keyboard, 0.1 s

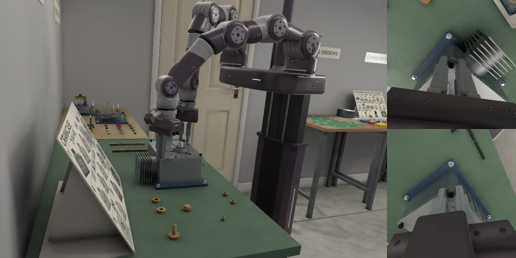R -11 313 1160, 0 100 1, 100 0 -9, 16. L -74 313 942, 0 100 0, -78 0 63, 17. Base. Camera 426, 2 23 97, 100 -8 0

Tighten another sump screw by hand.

R> q12 L> q12 x1
